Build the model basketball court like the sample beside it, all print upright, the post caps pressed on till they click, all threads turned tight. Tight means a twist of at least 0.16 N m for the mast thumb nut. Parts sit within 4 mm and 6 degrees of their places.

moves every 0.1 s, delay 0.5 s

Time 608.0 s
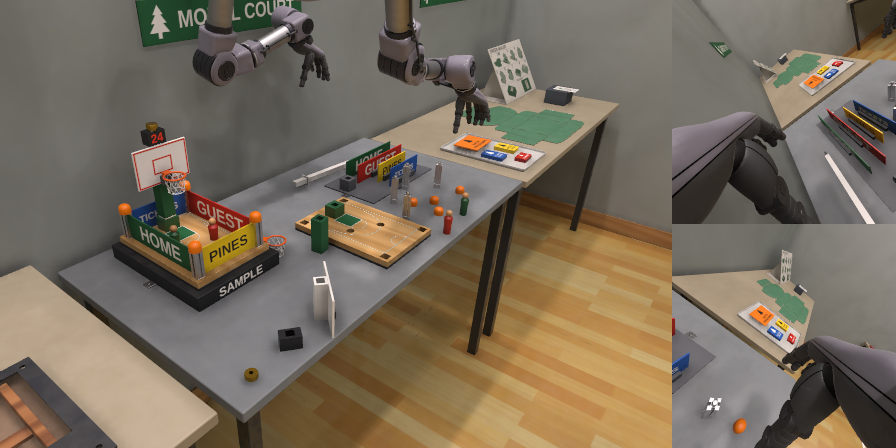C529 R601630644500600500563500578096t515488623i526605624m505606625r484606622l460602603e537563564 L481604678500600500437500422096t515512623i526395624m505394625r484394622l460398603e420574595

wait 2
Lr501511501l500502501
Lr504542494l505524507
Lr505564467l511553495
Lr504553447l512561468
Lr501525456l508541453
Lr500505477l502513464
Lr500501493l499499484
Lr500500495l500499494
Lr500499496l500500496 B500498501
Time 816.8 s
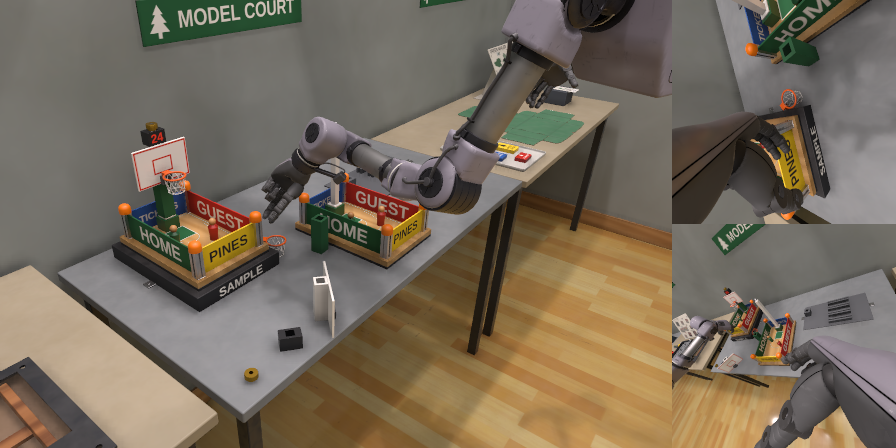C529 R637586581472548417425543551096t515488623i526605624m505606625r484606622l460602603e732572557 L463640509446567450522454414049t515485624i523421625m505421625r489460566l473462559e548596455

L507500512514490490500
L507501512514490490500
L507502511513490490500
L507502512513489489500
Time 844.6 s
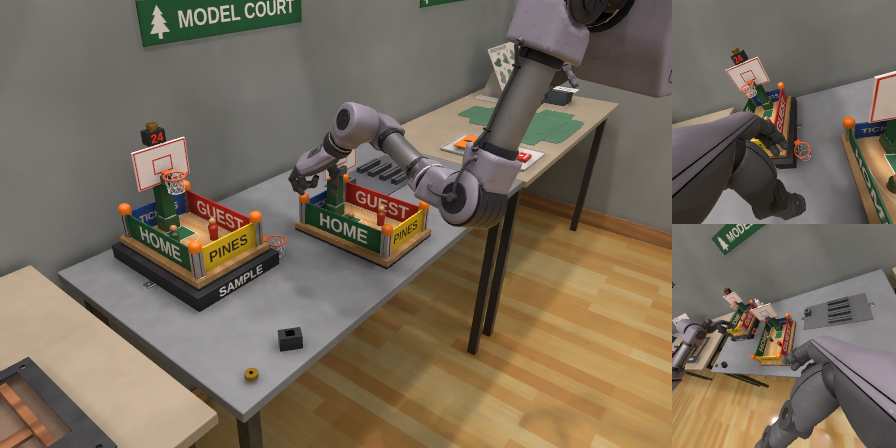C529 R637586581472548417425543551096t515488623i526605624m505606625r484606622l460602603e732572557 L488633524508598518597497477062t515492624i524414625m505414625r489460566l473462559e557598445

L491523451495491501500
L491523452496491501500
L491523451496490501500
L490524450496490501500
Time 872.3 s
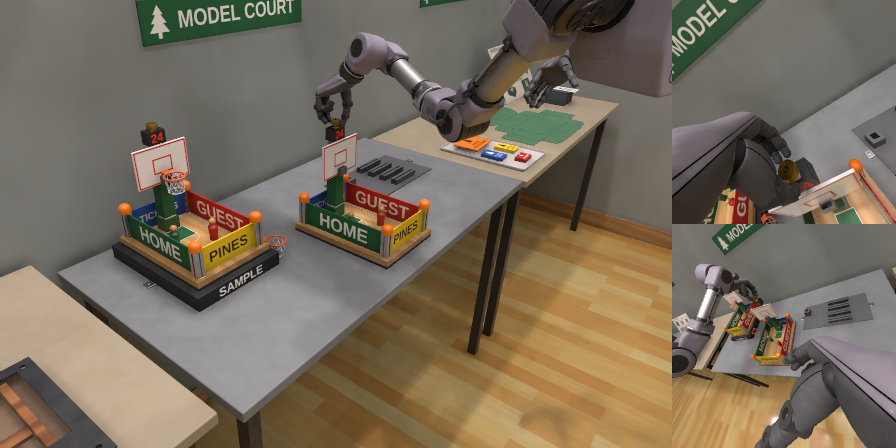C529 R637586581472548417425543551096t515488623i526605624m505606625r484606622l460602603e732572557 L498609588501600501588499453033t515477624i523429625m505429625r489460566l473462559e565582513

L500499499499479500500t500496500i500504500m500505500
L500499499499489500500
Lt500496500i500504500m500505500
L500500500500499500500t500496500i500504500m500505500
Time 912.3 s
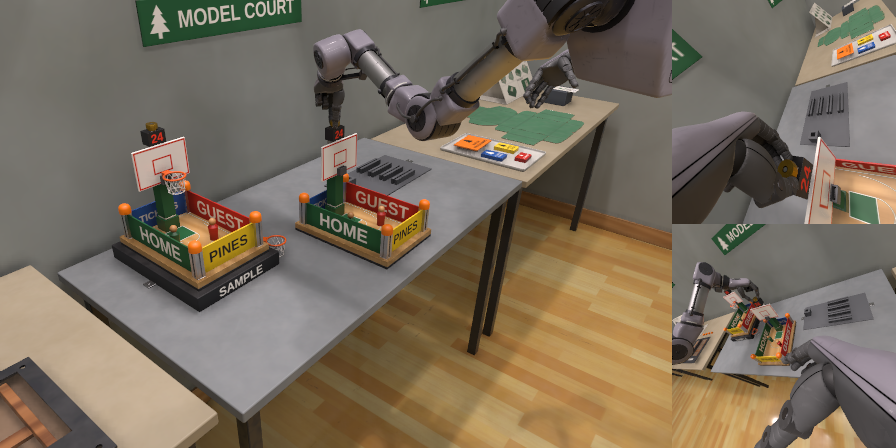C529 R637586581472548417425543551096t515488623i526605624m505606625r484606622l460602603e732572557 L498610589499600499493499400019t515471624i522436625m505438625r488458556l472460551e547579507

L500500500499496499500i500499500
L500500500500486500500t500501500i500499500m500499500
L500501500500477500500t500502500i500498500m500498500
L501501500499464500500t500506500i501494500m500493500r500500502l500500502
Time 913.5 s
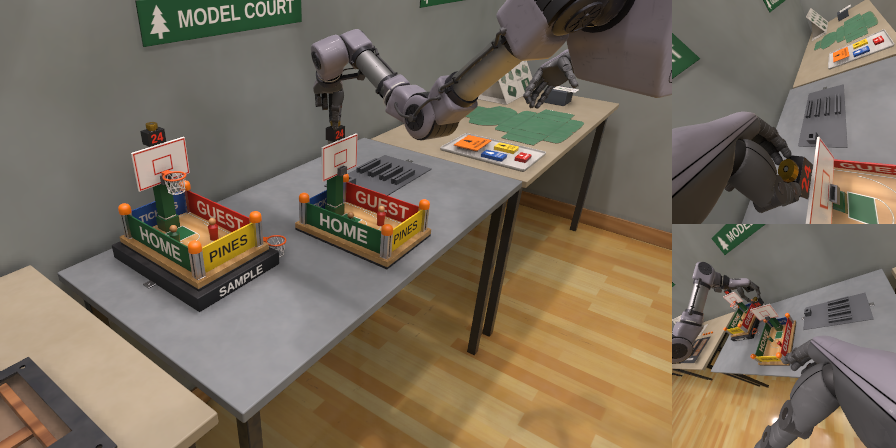C529 R637586581472548417425543551096t515488623i526605624m505606625r484606622l460602603e732572557 L498610589501600500509499400034t515478624i523429626m505430626r488459560l473462554e549581506

L500499501499465501500
L500500500499477501500
L500500500500487501500
L500501500500494500500
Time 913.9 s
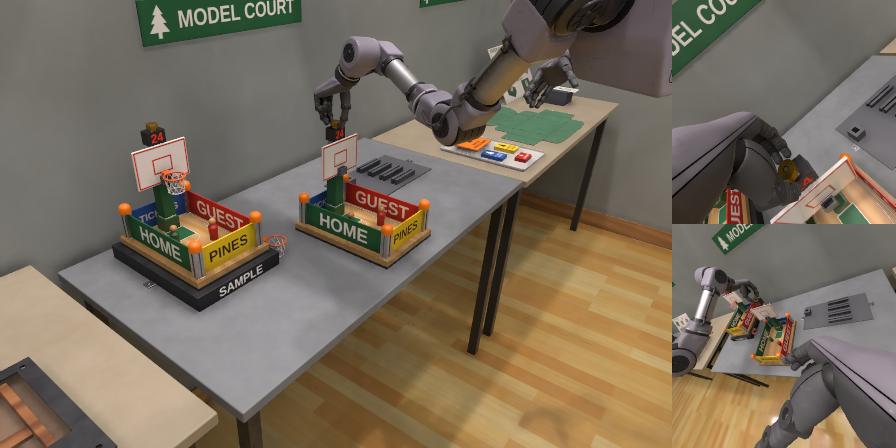C529 R637586581472548417425543551096t515488623i526605624m505606625r484606622l460602603e732572557 L498610589501600500575499434033t515478624i523429626m505429626r489460565l473462559e564583511

L500500500
hold
hold
hold
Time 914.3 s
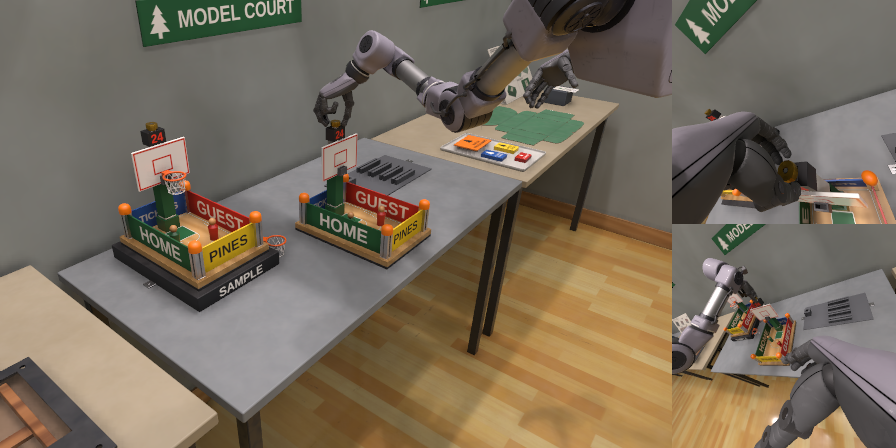C529 R637586581472548417425543551096t515488623i526605624m505606625r484606622l460602603e732572557 L498610589500600500598500482033t515478624i523429626m505429626r489460566l473463559e567578518

L501500500
Lt500498500i500503500m500503500
L501501500t500495500i499506500m500506500
hold
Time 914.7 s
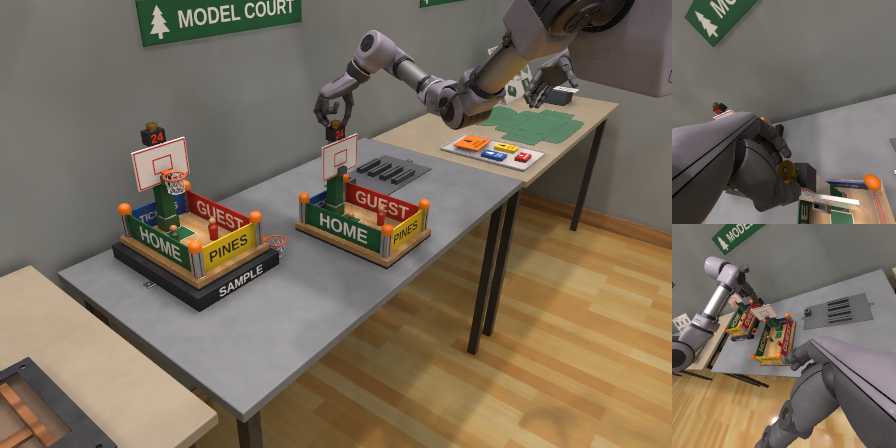C529 R637586581472548417425543551096t515488623i526605624m505606625r484606622l460602603e732572557 L498610589500600500599500487033t515478624i523429626m505429626r489460566l473463559e567577519

Lt500495500i499506500m500506500
Lt500496500i499506500m500506500
Lt499500500i499507500m500501500
Lt500491497i500505498m500505497
Lt502472490i499513495m500513494r500500497l500500498
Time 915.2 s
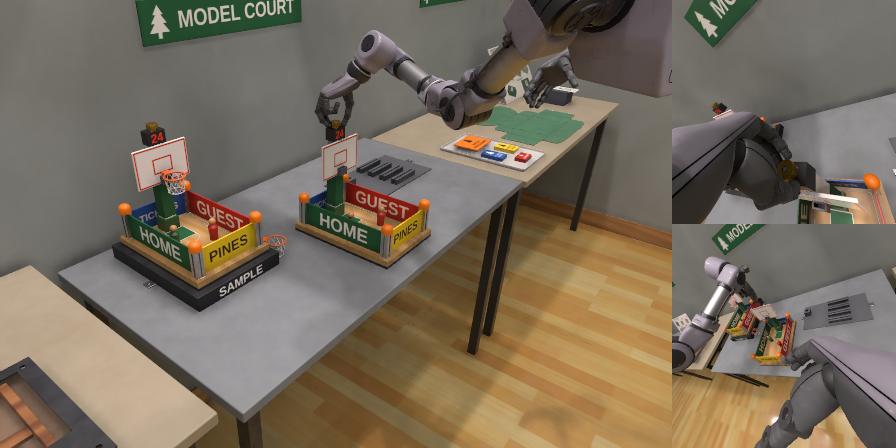C529 R637586581472548417425543551096t515488623i526605624m505606625r484606622l460602603e732572557 L499610589500600500599500487027t515475624i522433626m505433626r489460566l473463559e567577519

Lt505457480i498519491m500520490
Lt504466486i499516494m500516493r500500497l500500497
L500499500500502500500t504466485i499517493m500518492r500500497
L500499500500508500500t505465485m500518491r500500497l500500498
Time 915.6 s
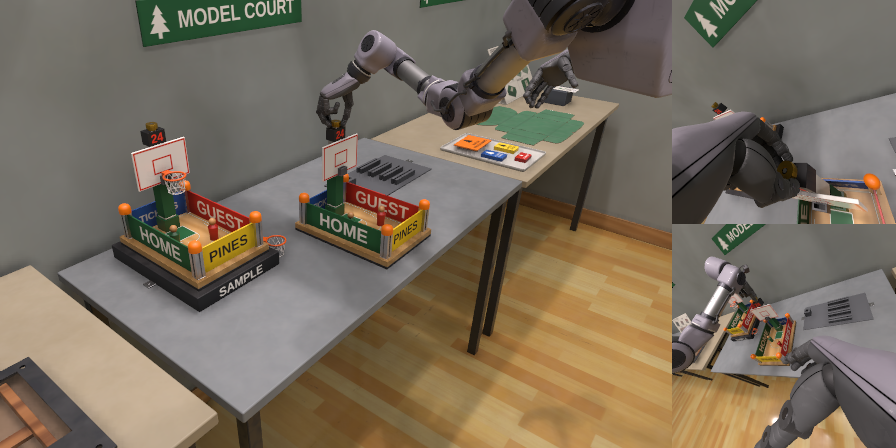C529 R637586581472548417425543551096t515488623i526605624m505606625r484606622l460602603e732572557 L499610589500600500599500487022t515474625i522438626m505437626r489460566l473463559e567577519

L500499500500515500500t505465484i499518493m500519491l500500498
L500499500500518500500t505464483r500500497l500500498
L500499500500519500500t505463482i498519492l500500498
L500499500500519500500t504462482m500520490r500499497l500499498
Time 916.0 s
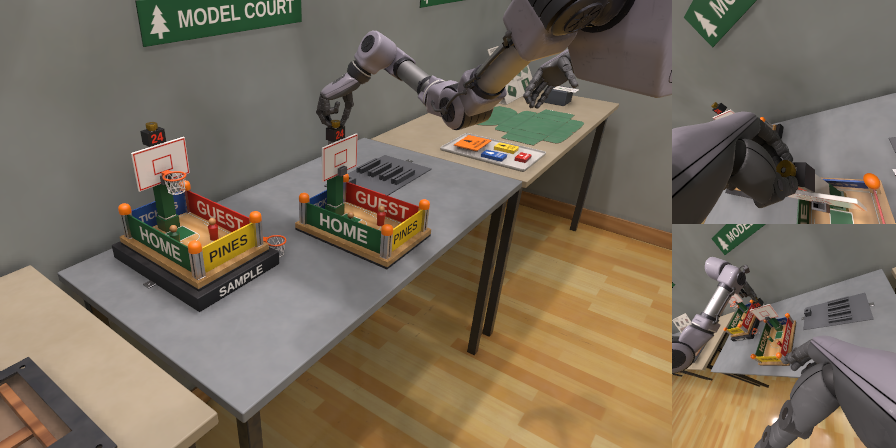C529 R637586581472548417425543551096t515488623i526605624m505606625r484606622l460602603e732572557 L499610589500600500599500487018t515470624i522439625m505437625r489460563l473463557e568577519

L500499500500519500500i498520492l500499498
L499499500500519500500t505461481i498521491m500521489r500499498l500499498
L499499500501519500500t505459479i498522491m500522489r500499499
L500499500501519500500t505456476i498524489m500523488r500499499l500499499
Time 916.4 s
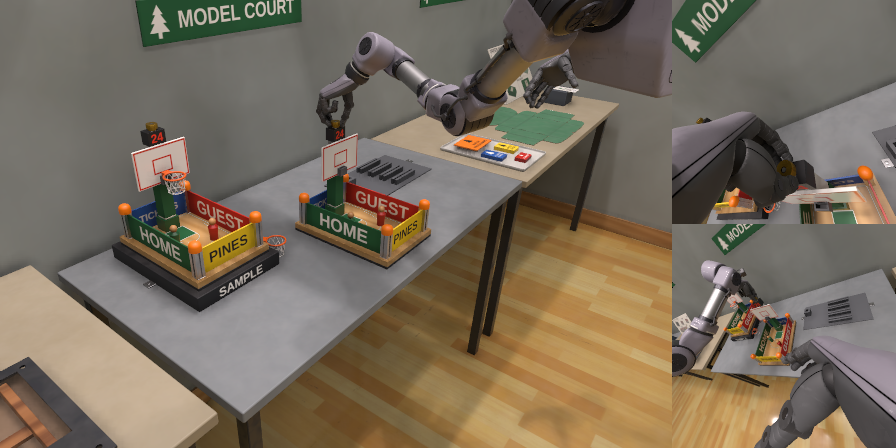C529 R637586581472548417425543551096t515488623i526605624m505606625r484606622l460602603e732572557 L499610589500600500594500466017t516470624i522439625m505437625r489460560l473463554e568580516

L500499500500517500500r500498499
L500499500500511500500l500499499
Lt502456476l500499499
hold
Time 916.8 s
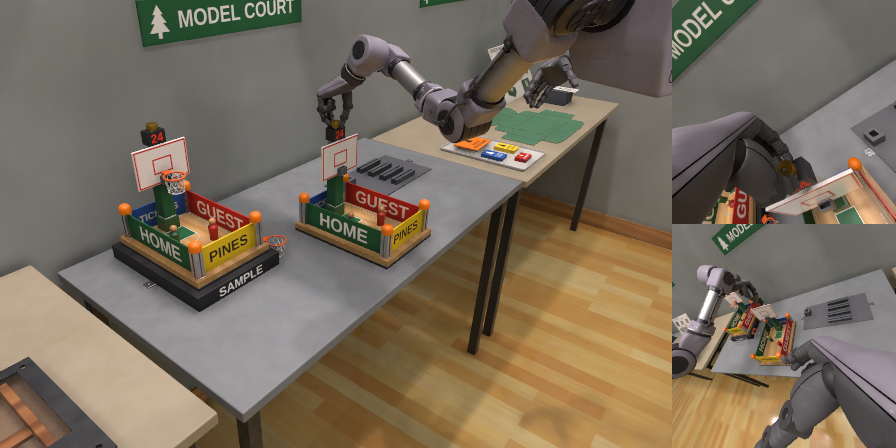C529 R637586581472548417425543551096t515488623i526605624m505606625r484606622l460602603e732572557 L499610589500600500581500441017t517470624i522439625m505438625r488459557l473462552e566583513

hold
hold
hold
L500498500
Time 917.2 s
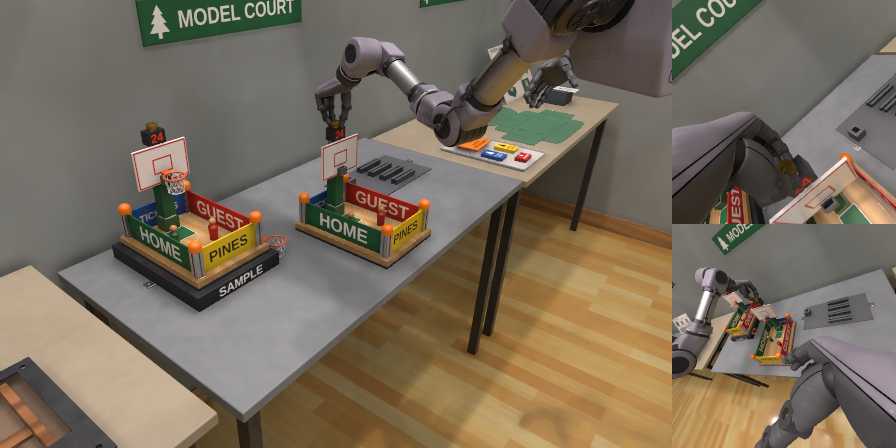C529 R637586581472548417425543551096t515488623i526605624m505606625r484606622l460602603e732572557 L499610589500600500568500426016t519470624i522438626m505439625r488457556l472461551e563584510

Lt500456476
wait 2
L499498500500509500500
L499498500500516500500
L499498500500519500500
L500498500500520500500
L500498500500520499500
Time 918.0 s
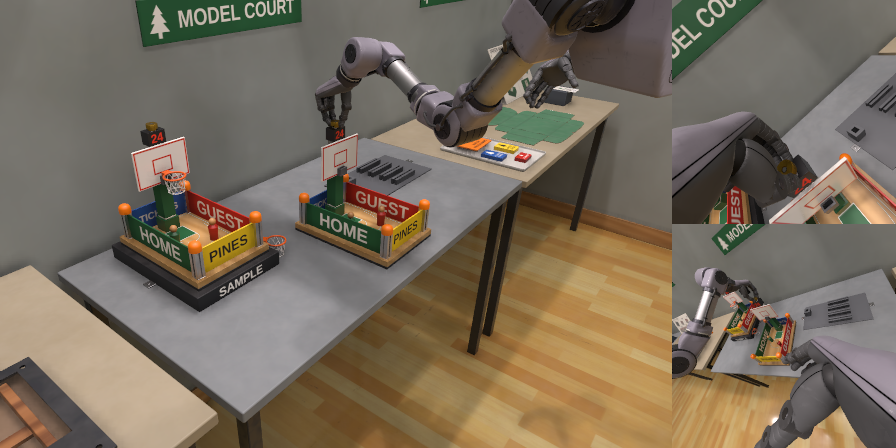C529 R637586581472548417425543551096t515488623i526605624m505606625r484606622l460602603e732572557 L499610589500600500568500427017t518470624i522438625m505438625r488457556l472460550e563584510

L500498500500519499500
L499498499500513500500t500457476
hold
L500498500
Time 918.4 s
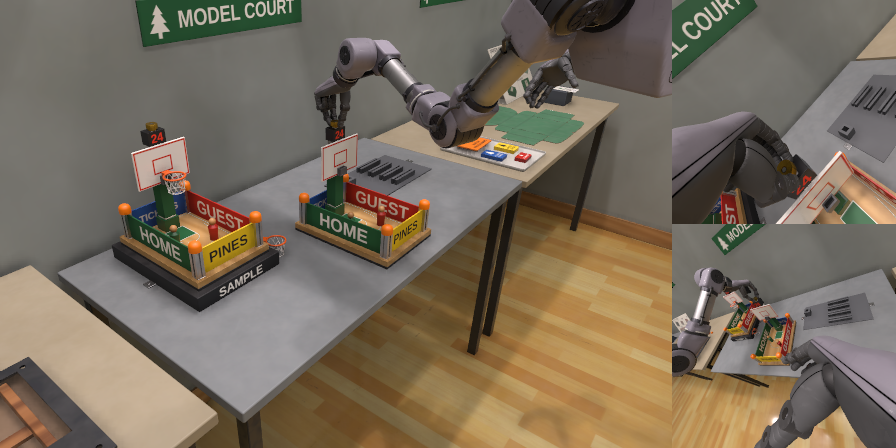C529 R637586581472548417425543551096t515488623i526605624m505606625r484606622l460602603e732572557 L499610589500600500554500416017t517470624i522438625m505438625r488457556l472460550e560584508

Lt497457476
L500498500500502500500
L500498500500509500500
L500498500500515500500
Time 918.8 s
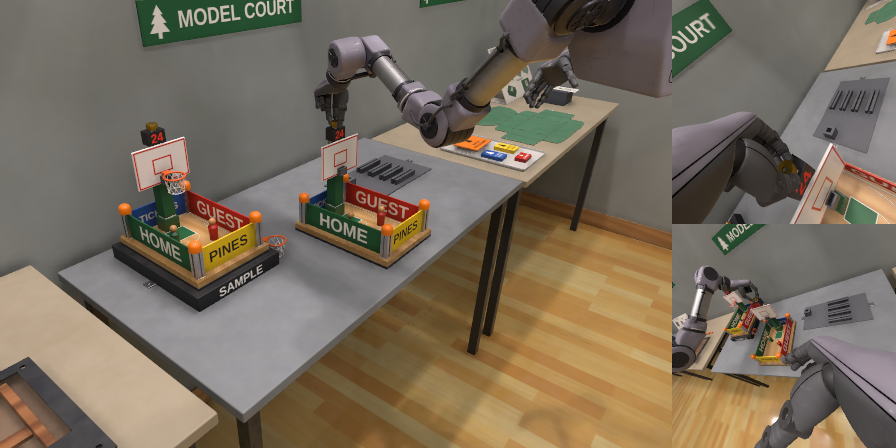C529 R637586581472548417425543551096t515488623i526605624m505606625r484606622l460602603e732572557 L499610589500600500533500406016t520469624i522438626m505439625r488457556l472460550e556584507

L499498500500512499500t496457476
hold
hold
Lt498463479i499512494m500526485
L496499499499503501500t500468482i500504498
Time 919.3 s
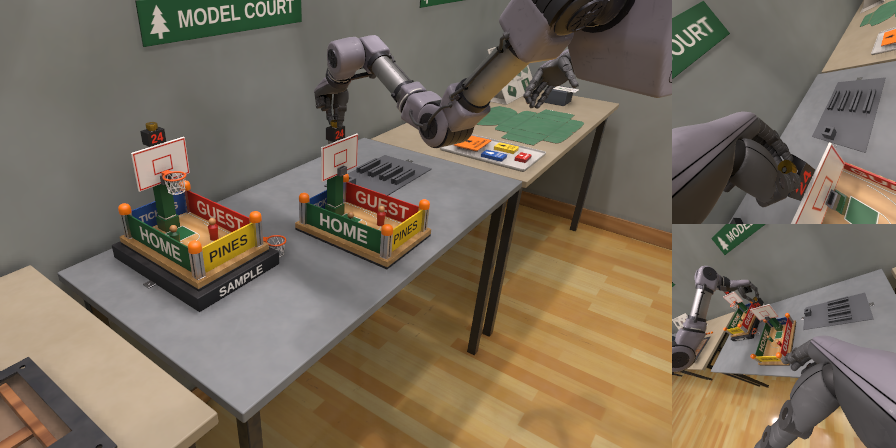C529 R637586581472548417425543551096t515488623i526605624m505606625r484606622l460602603e732572557 L499610589500600500529500404016t520469624i522438626m505439625r488457556l472460550e555583506

L496499499499506501500
L496499499500508500500
L496498499500505500500
L495498499t502465482i499508497m500529485
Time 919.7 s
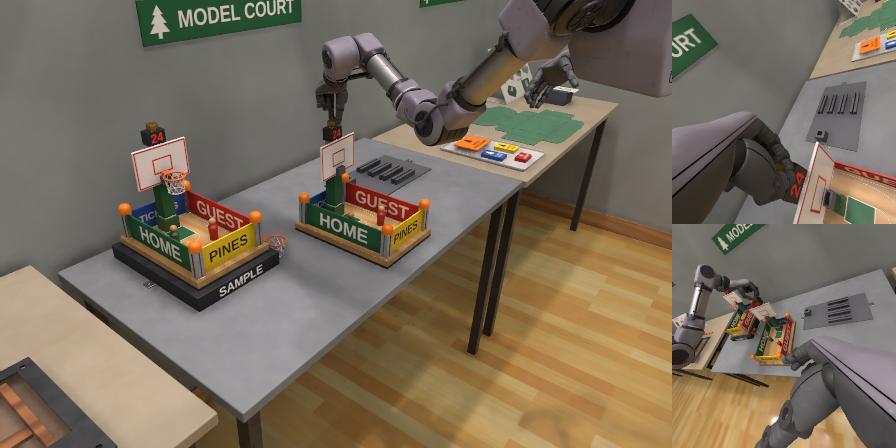C529 R638586581472548417425543551096t515488623i526605624m505606625r484606622l460602603e732572557 L500610589501600500519500402002t515462622i520456618m505435626r488457556l472460550e553583506

Lt510467481i499510496m500519491
Lt510472484
Lt504512506i501487505m500496502r500503507l501502507
Lt504509506i501491505m500496502r501503510l501502509
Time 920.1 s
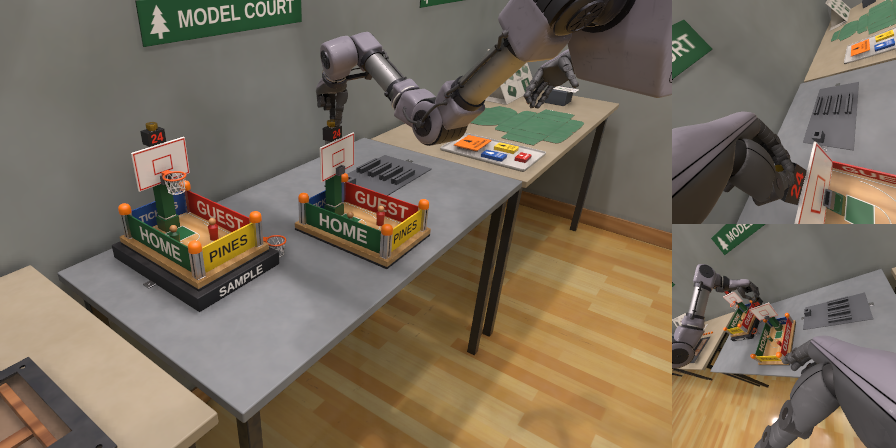C529 R638586581472548417425543551096t515488623i526605624m505606625r484606622l460602603e732572557 L500610589501600500512500401001t513462622i520455619m505437625r488457556l472460550e551582506

L496495497t504507506i500494505
L496490497i500497503
L496486497t503504502i500498501m500502499
L495484498t505491496i500505497m500510496r500500499l500500499
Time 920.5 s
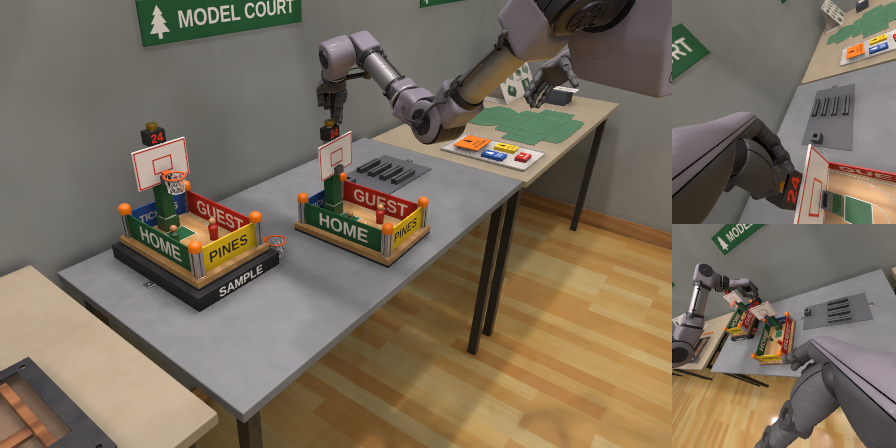C529 R638586581472548417425543551096t515488623i526605624m505606625r484606622l460602603e732572557 L500610589501600501510501400000t511451618i520456620m505445623r488457556l472460550e551582506

L495488499t504497498i500500499m500506497r500500499
Lt504512502i501488502m500495500r500500501l500501500
Lt502524503i502482502m500486501r500500501l500500501
Lt502526503i502477502m500486501l500500501
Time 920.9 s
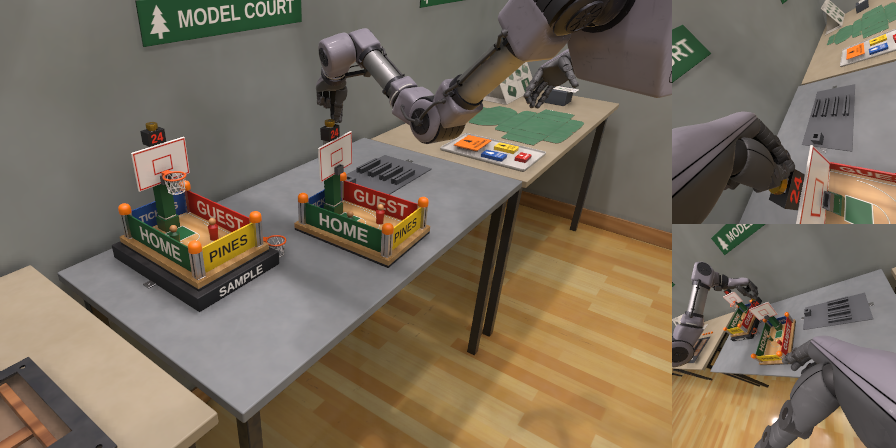C529 R638586581472548417425543551096t515488623i526605624m505606625r484606622l460602603e732572557 L500608589501600500510500400000t512452622i521450625m505441626r489460565l473462559e550581507

L500500499t502518501
hold
hold
hold
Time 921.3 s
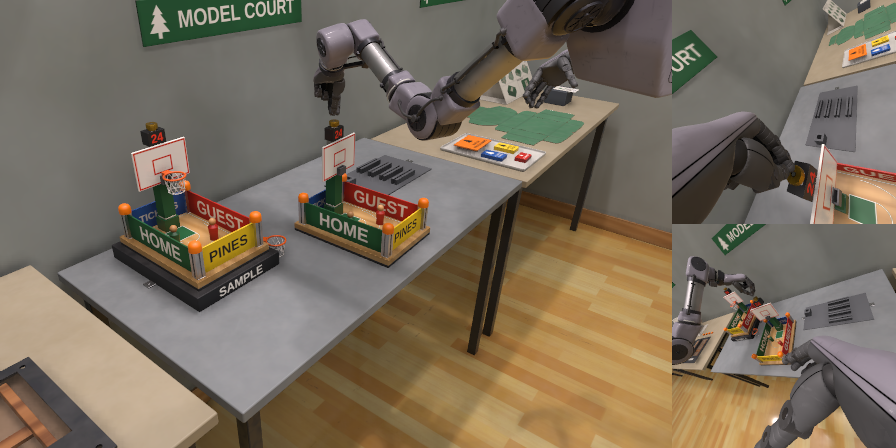C529 R637586581472548417425543551096t515488623i526605624m505606625r484606622l460602603e732572557 L499603588500600500510500401000t511452621i521451623m505442625r489460565l473462559e549580507

hold
hold
hold
hold
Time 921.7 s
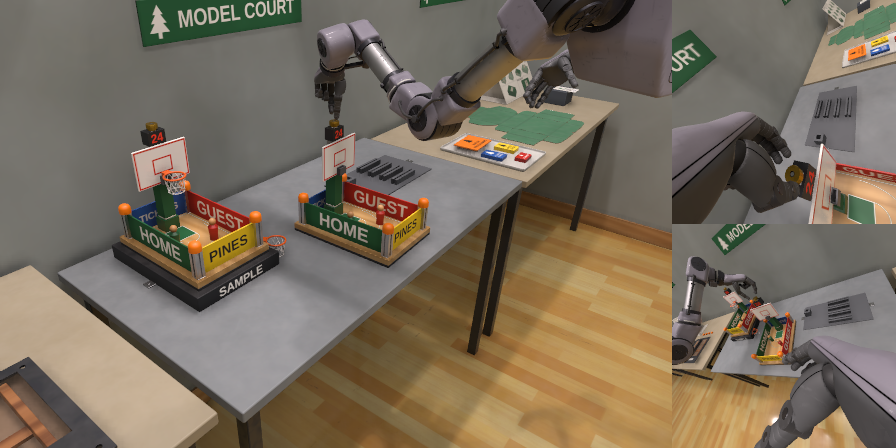C529 R637586581472548417425543551096t515488623i526605624m505606625r484606622l460602603e732572557 L499603588500600500510500401034t514477624i523428625m505428626r489460566l473462560e549580507

Rr500495501
Rr502472499l503485506
Rr505440477l510454501
Rr504441451l513437477
Rr502465451l509452453
Rr500491466l504479458
hold
Rr500499494l500500494
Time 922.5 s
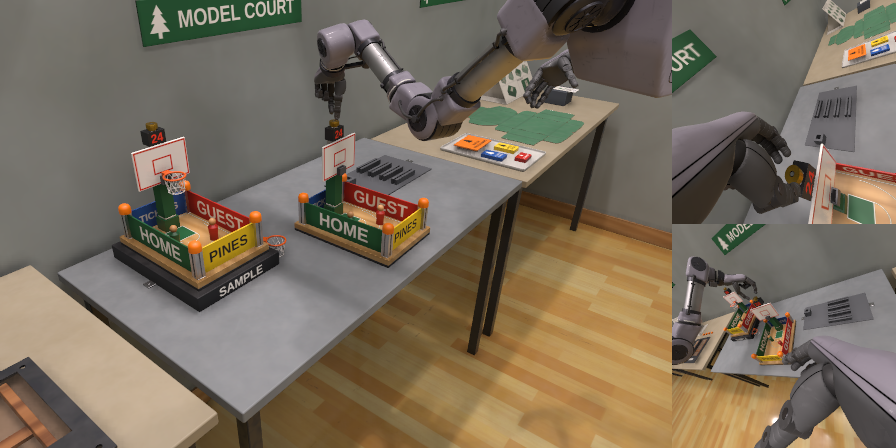C529 R637586581472548417425543551096t515488623i526605624m505606625r485598623l461600605e732572557 L499603588500600500510500401035t515478624i523428625m505428626r489460566l473462560e549580507

Rl500501496 Lt500502500i500498500m500498499
hold
L501500500m500498500
hold
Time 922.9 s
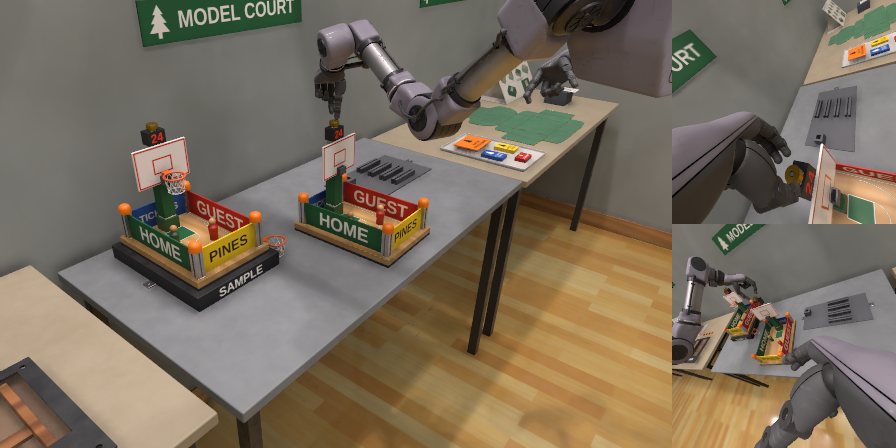C529 R637586581472548417425543551096t515488623i526605624m505606625r489541572l473536567e732572557 L499603588500600500510500401035t515478624i523428625m505428626r489460566l473462560e549580507

hold
hold
hold
hold
L500498500
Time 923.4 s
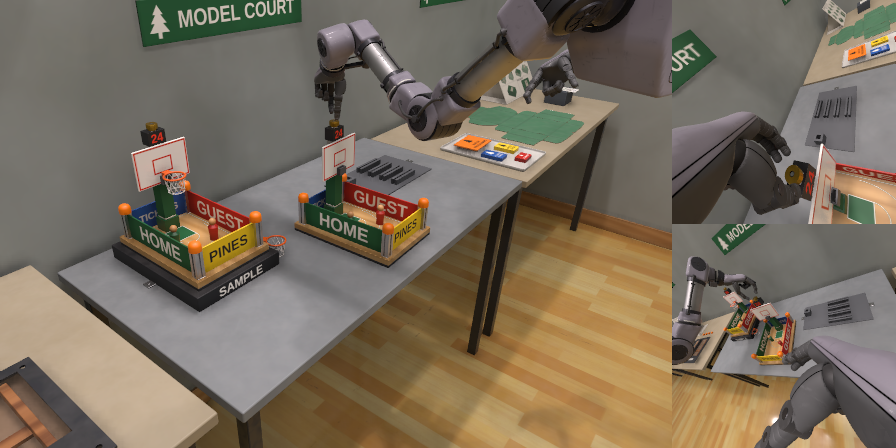C529 R637586581472548417425543551096t515488623i526605624m505606625r489540566l473537560e732572557 L499603588500600500510500401039t515480624i523426625m505426625r489460566l473462560e550580507

L500492500
L500487500
L499487500
L500491500
L500495500
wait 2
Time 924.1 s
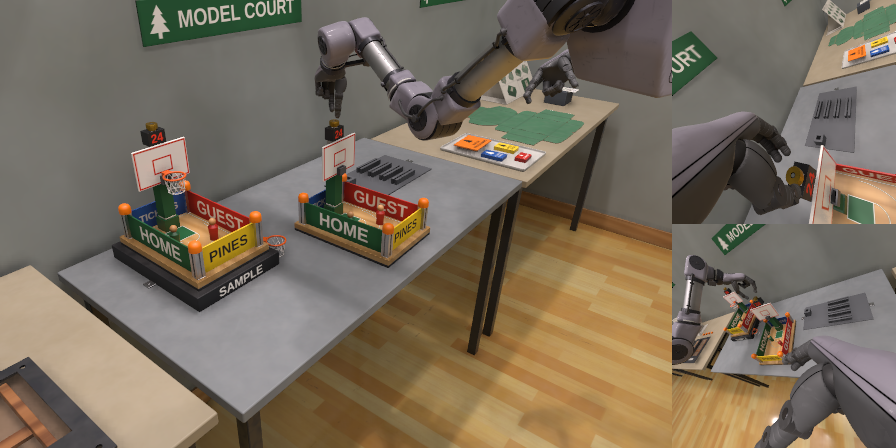C529 R637586581472548417425543551096t515488623i526605624m505606625r489540566l473537560e732572557 L499601588500600500510500401039t515480624i523426625m505426625r489460566l473462560e549580507

hold
hold
hold
B501503504
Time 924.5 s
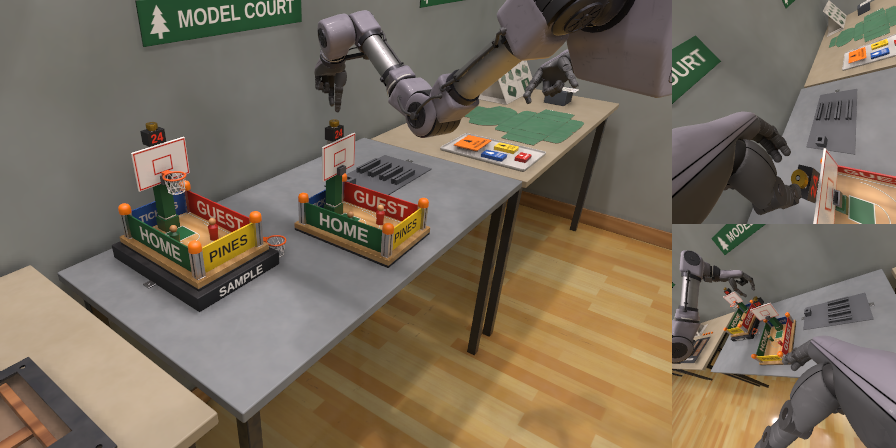C529 R637586581472548417425543551096t515488623i526605624m505606625r489540566l473537560e732572557 L499598588500600500510500401039t515480624i523426625m505426625r489460566l473462560e549579508

B504511512
B507521523
B511531533
B513540542
B515548550
B517554557
B518559563
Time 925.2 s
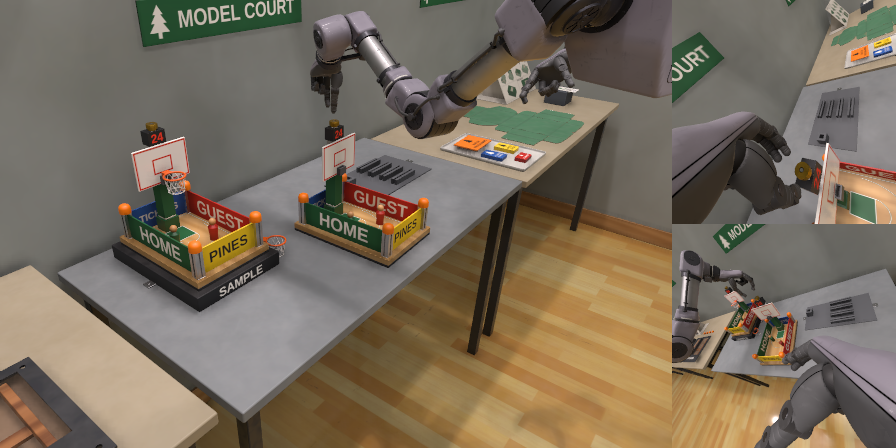C529 R633586581473548417424543549096t515488623i526605624m505606625r489540566l473537560e729572558 L494598585500600500513500401039t515480624i523426625m505426625r489460566l473462560e547579507

B519562567
B519565569
B520567571
B519567571
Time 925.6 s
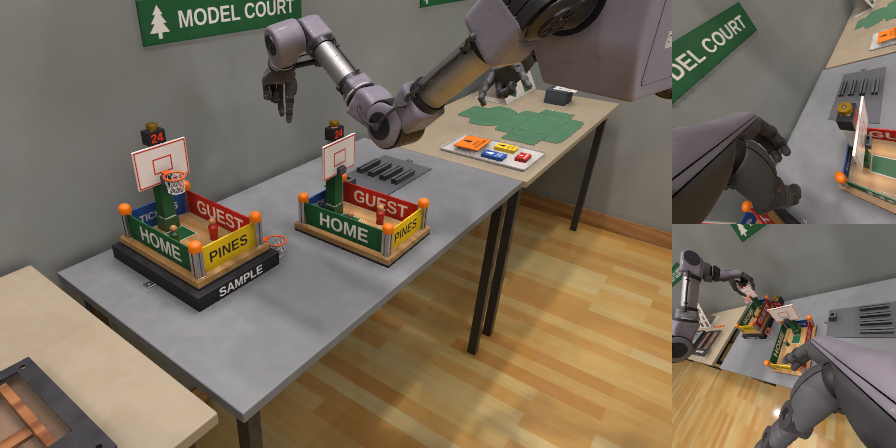C529 R601586575485548414418543539096t515488623i526605624m505606625r489540566l473537560e703572564 L463598561500600500526500403039t515480624i523426625m505426625r489460566l473462560e528579492

B519564568
B518561564
B517556560
B515550553
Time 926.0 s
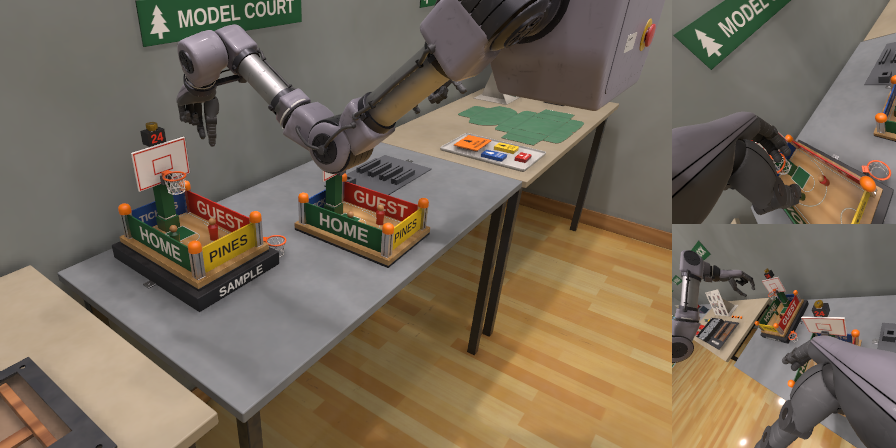C529 R556586558502548412412543521096t515488623i526605624m505606625r489540566l473537560e658572568 L423598517500600500544500410039t515480624i523426625m505426625r489460566l473462560e501579463

B513542545
B511534537
B509525528
B506516518
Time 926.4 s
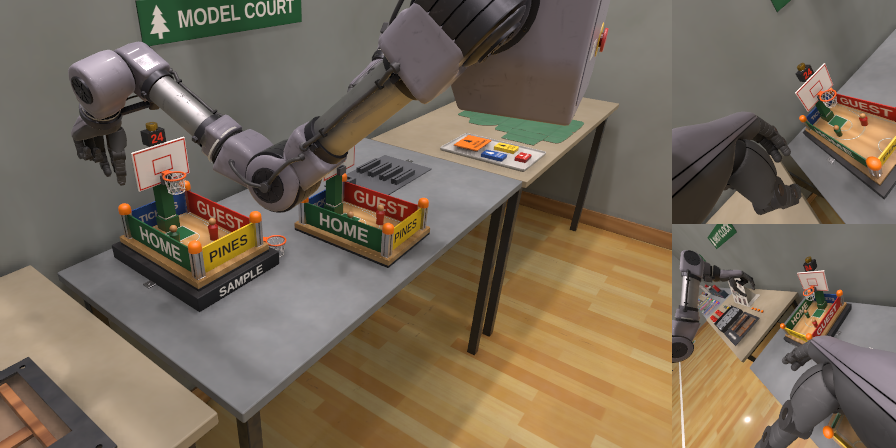C529 R514586532520548415410543503096t515488623i526605624m505606625r489540566l473537560e612572562 L393598465500600500561500421039t515480624i523426625m505426625r489460566l473462560e479579427

hold
hold
hold
hold
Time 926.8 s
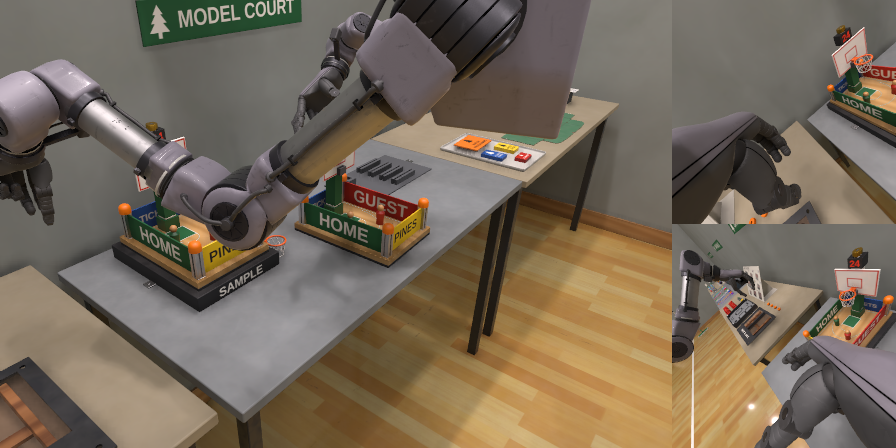C529 R491586511530548418410543492096t515488623i526605624m505606625r489540566l473537560e582572553 L379598430500600500571500429039t515480624i523426625m505426625r489460566l473462560e469579401

hold
hold
hold
R498505503502502500500t500503501i500497501m500497500
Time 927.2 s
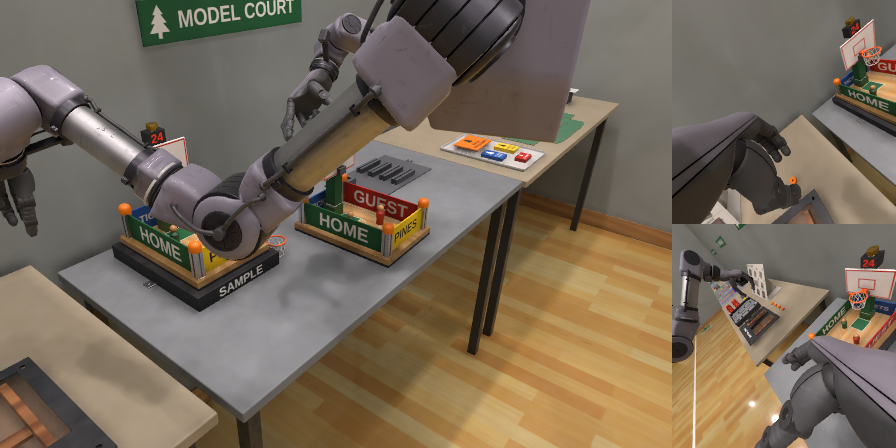C529 R488586508532548419410543490096t515488623i526605624m505606625r489540566l473537560e575572550 L378598424500600500572500431039t515480624i523426625m505426625r489460566l473462560e467579395

R496511506504504500500t500507501i499493501m500493500
R493520510507508500500t500510501i499490501m500490500
R491527514510511500500t500511501i499490500m500489500
R489532516512513500500t500503500i500496500m500499500
R489534516513514500500t500514501i500495501m500494500r500501499l500500499
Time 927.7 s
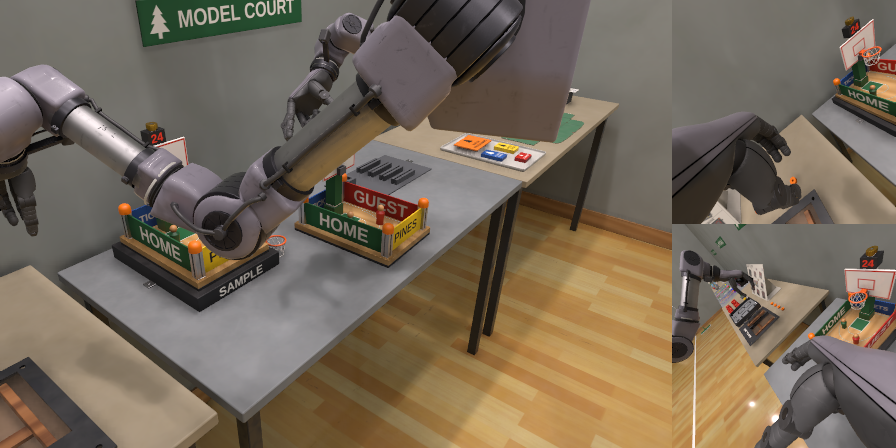C529 R488586508532548418410543490096t515488623i526605624m505606625r489540566l473537560e576572551 L378598424500600500572500431039t515480624i523426625m505426625r489460566l473462560e467579395

R488536516513514500500t500501500i500499500m500498500r500501500l500501500
R488536517513514500500t500503500i500497500m500495500l500501500
R487535517513514500500i500499499m500497500r500500501l500500501
R488534516513514500500t500508500i500498500m500495500r500499500l500499500
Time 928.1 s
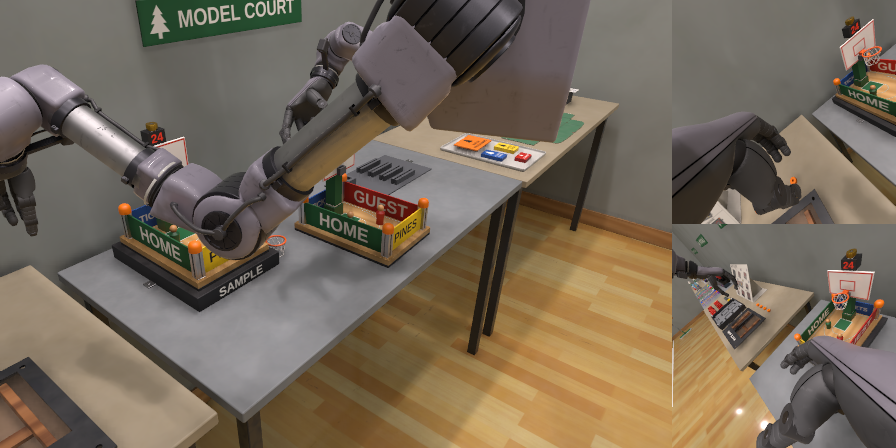C529 R485594512523556421410543504083t515498624i525595626m505597625r489540566l473537560e577576547 L378598424500600500572500431039t515480624i523426625m505426625r489460566l473462560e467579395

R488535516513514500500t501528497i499488500m500486498r500500497l500500498
R488536517514514500500t500499500i500499500m500499500r500499500l500500499
R487536516514514500500m500503500r500500501l500500501
R487536516514515500500l500500501
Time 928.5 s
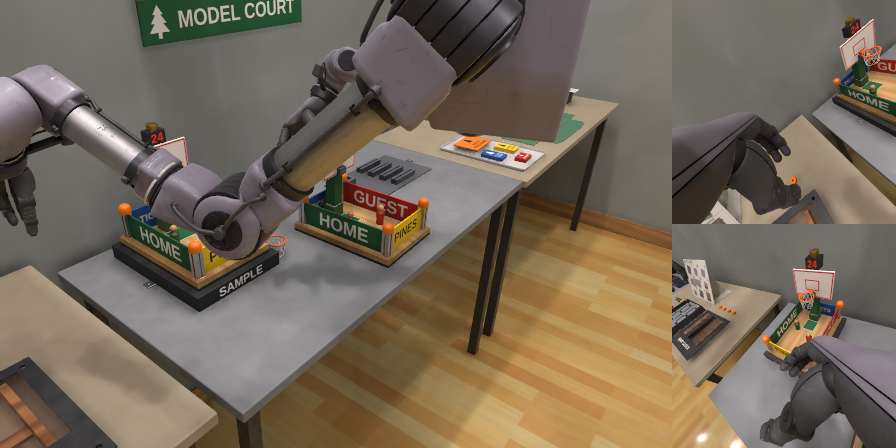C529 R479609520508570429413540529074t515503625i525591626m505593625r489541566l473538559e576588533 L378598424500600500572500431039t515480624i523426625m505426625r489460566l473462560e467579395

R487536516513514500500
R487535516513514500500i500501500
R486536516514514500500
R487536515514514500500
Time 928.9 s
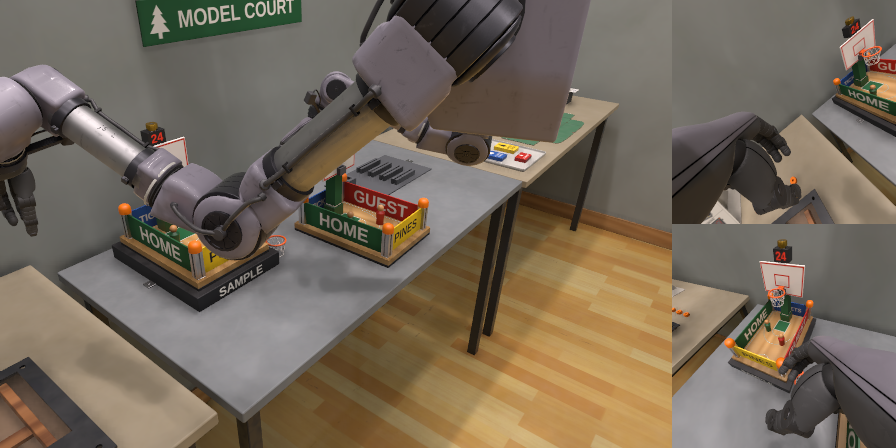C529 R474624527495581442421532552048t516520624i524583626m505582624r489540564l473538558e571598516 L378598424500600500572500431039t515480624i523426625m505426625r489460566l473462560e467579395

R487537515514514500500
R487537514513513501500
R489539511510510501500
R493537507507507500500
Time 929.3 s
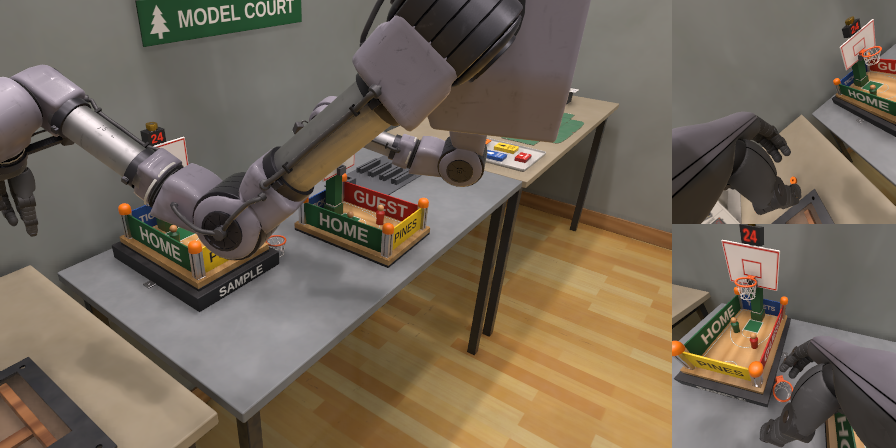C529 R468639535485590460434521572071t515504625i524589626m505589625r489540566l473538559e564602500 L378598424500600500572500431039t515480624i523426625m505426625r489460566l473462560e467579395

R497530504
R499521501
R500511501
hold
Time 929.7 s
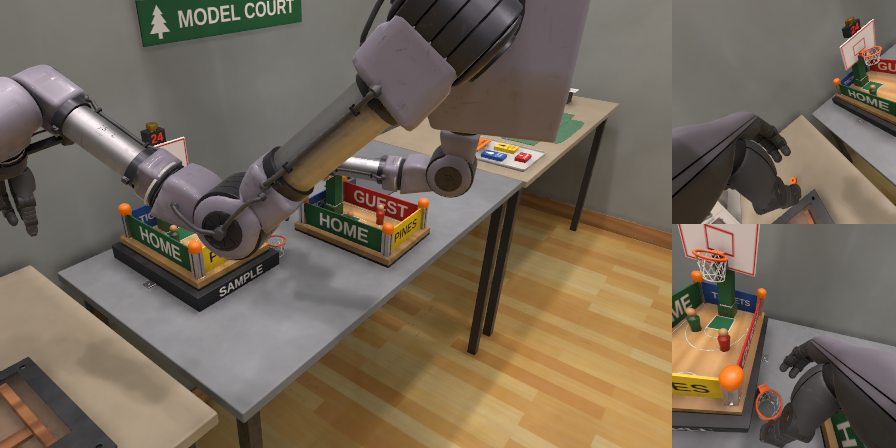C529 R462655542479596481450506586071t515504625i524590626m505589625r489540566l473538559e557603491 L378598424500600500572500431039t515480624i523426625m505426625r489460566l473462560e467579395

hold
R500500500
hold
hold
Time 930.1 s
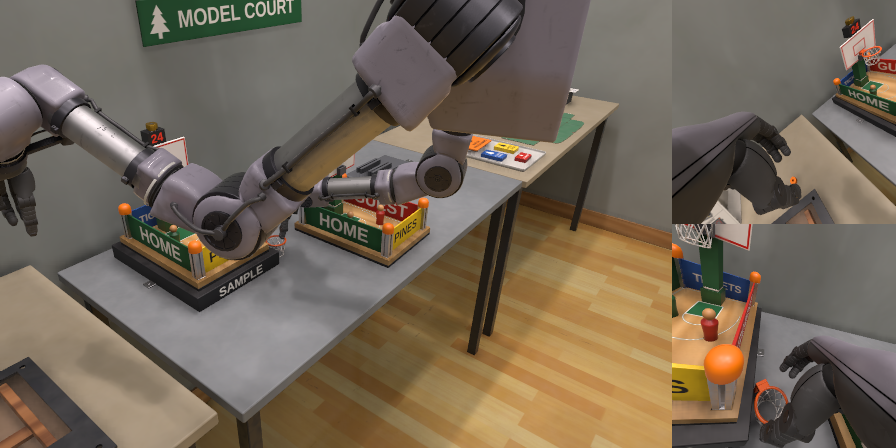C529 R460668544478597488455501589071t515504625i524590626m505589625r489540566l473538559e552603490 L378598424500600500572500431039t515480624i523426625m505426625r489460566l473462560e467579395

hold
R499504499500502501500
R499508499500503501500
R499513499500503501500
R499516499500503500500i500499500m500498501
R499516499t500503500i500496500m500495501
R500512500m500496500
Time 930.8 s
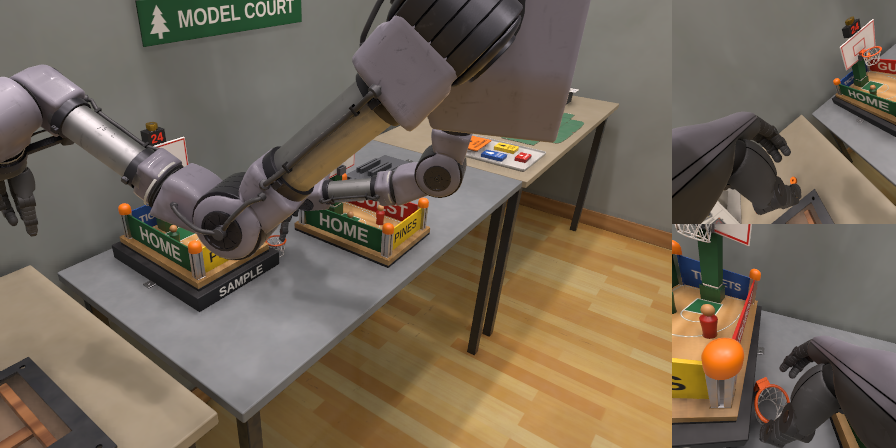C529 R460669544478597488455501589071t515504625i524590626m505589625r489540566l473538559e552603490 L378598424500600500572500431039t515480624i523426625m505426625r489460566l473462560e467579395

R501507500i500496500
Rt500503500
Rt500499500i500501500m500499500
Rt500503500i500498500m500497500r500500499l500500499
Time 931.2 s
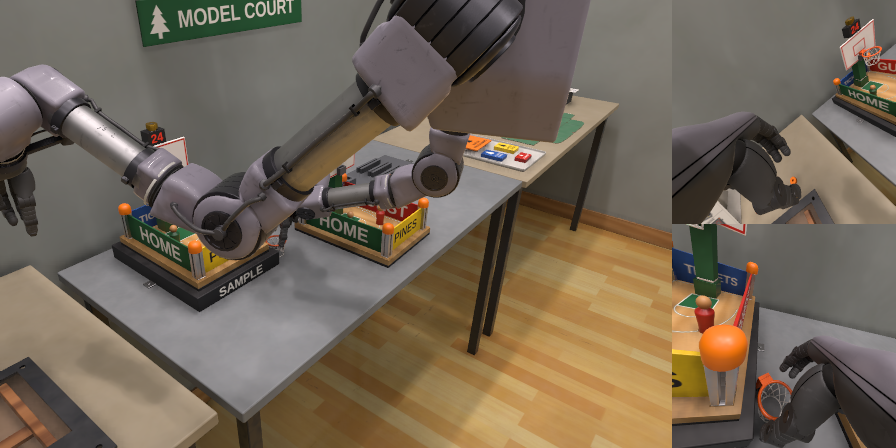C529 R460674544476597489459500591071t515504625i524589626m505589625r489540566l473538559e550603490 L378598424500600500572500431039t515480624i523426625m505426625r489460566l473462560e467579395

Rt500499500i500499500m500499500l500499500
Rt500503500i500496500m500496500
Rt500503500i500496500m500495500l500500501
Ri500495500r500500501
